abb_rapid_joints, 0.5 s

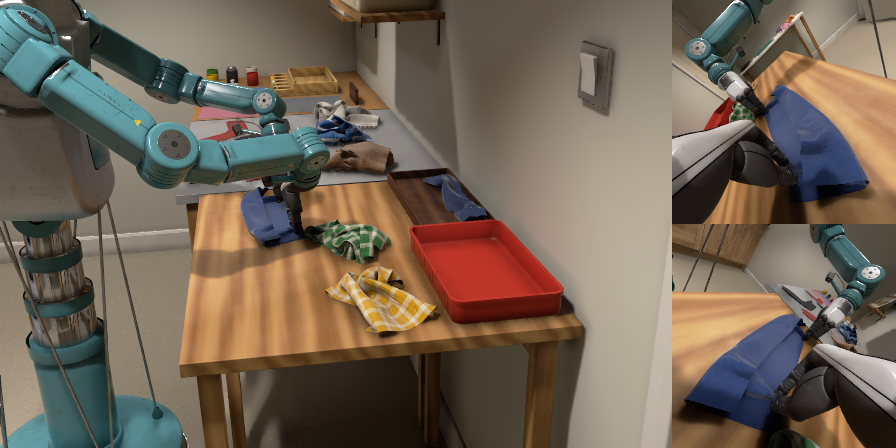R joints 51 15 -44 56 75 -75 -76, 520 -101 16, 1 0 -100, -7 100 0, 0, tips 14 38 125, 17 51 126, 7 45 63. L joints 53 25 -60 68 84 -61 -61, 509 106 16, 1 0 -100, -8 100 0, 0, tips 15 -42 126, 17 -56 126, 6 -45 63. Torso joints 342. Base. Camera 338 -1583 603, 17 92 -37, 98 -19 -3
T_ROB_R: MoveAbsJ [51.3,15.4,-44.3,56.2,74.8,-74.8,-76.0], vmax, fine, tool0;
T_ROB_R: g_MoveTo 0.0;
T_ROB_R: Set_thumb [13.8,37.6,124.9];
T_ROB_R: Set_index [16.9,51.2,125.6];
T_ROB_R: Set_middle [6.5,45.1,63.2];
T_ROB_L: MoveAbsJ [53.4,25.5,-60.0,67.8,84.0,-61.4,-61.2], vmax, fine, tool0;
T_ROB_L: g_MoveTo 0.0;
T_ROB_L: Set_thumb [15.0,-41.9,125.7];
T_ROB_L: Set_index [16.9,-55.9,126.4];
T_ROB_L: Set_middle [6.1,-44.8,62.8];
Set_torso [342.4];
Set_base [0.0,0.0,0.0];

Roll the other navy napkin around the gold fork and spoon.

T_ROB_R: MoveAbsJ [41.9,24.5,-43.3,81.0,67.5,-65.7,-69.0], vmax, fine, tool0;
T_ROB_R: Set_thumb [16.7,60.0,116.7];
T_ROB_R: Set_index [20.7,29.4,115.8];
T_ROB_R: Set_middle [6.6,45.2,63.2];
T_ROB_L: MoveAbsJ [48.6,34.2,-61.2,88.7,69.9,-51.3,-51.7], vmax, fine, tool0;
T_ROB_L: Set_thumb [17.5,-67.1,115.6];
T_ROB_L: Set_index [20.1,-32.3,116.2];
T_ROB_L: Set_middle [6.1,-45.0,63.3];
